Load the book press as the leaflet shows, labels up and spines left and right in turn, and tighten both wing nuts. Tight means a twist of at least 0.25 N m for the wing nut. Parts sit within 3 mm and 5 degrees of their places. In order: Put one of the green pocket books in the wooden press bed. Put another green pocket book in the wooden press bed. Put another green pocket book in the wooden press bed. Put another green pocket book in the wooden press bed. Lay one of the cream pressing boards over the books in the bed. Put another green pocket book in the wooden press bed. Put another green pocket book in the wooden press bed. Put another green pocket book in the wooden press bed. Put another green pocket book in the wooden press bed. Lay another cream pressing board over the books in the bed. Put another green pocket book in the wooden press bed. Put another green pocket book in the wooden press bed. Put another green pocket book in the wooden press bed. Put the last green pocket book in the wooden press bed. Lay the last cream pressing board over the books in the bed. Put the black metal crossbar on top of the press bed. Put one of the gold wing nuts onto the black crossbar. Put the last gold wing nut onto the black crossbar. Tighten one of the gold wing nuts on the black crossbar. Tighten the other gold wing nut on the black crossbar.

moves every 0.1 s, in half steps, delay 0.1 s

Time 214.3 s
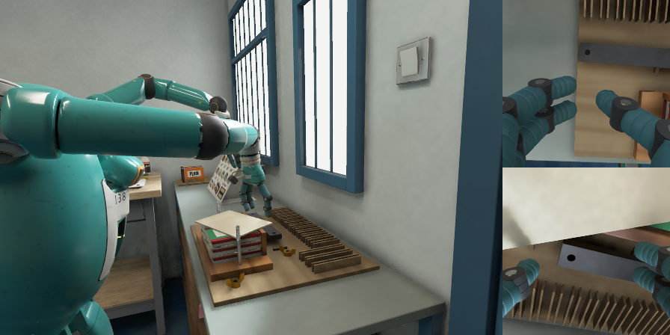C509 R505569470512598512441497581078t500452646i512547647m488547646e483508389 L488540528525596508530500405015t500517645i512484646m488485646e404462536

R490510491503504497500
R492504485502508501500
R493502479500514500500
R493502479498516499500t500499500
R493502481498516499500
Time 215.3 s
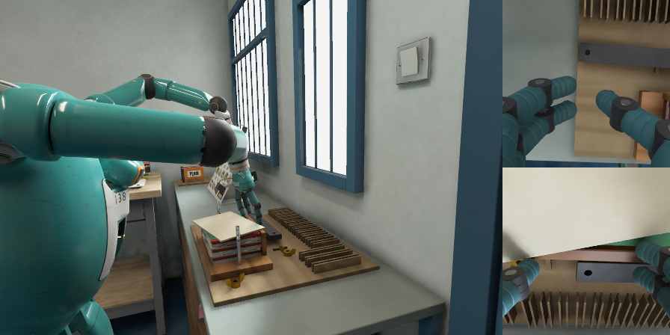C509 R502571462519598512461497592077t500453646i512548647m488547646e487510380 L488541528525596508530500405015t500517645i512484646m488485646e404462536

R479502478499518502500
R479502480499518504500t500497499
R480502484499516504500
Rt500496499
R487500496
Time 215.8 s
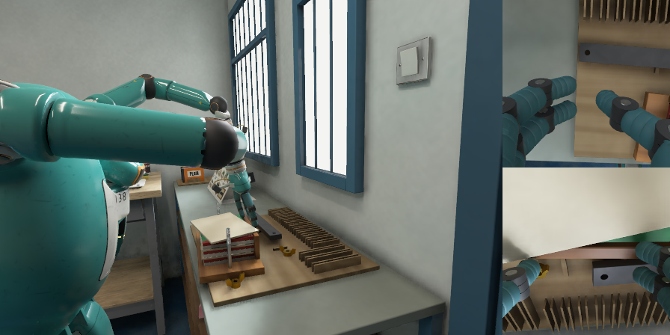C509 R499572457520598510472496596078t500452645i512547646m488547646e488511377 L488541528525596508530500405015t500517645i512484646m488485646e404462536

R488490499
R484478498499504504500
R467474491496500507500
R447484481494494515500t500501500e504488495
R426494475490488520500t500502501
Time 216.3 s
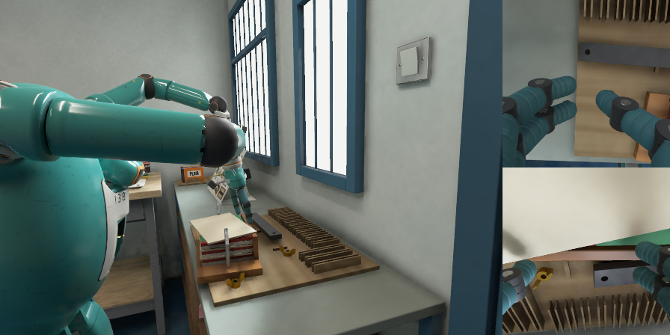C509 R493568456515599508471497596081t500449645i512548647m488547646e488509376 L488540528525596508530500405015t500517645i512484646m488485646e404462536

R412496472489484524500
R404500471489484526500
R406500472489484524500
R416504475490486522500
R429508478490488520500
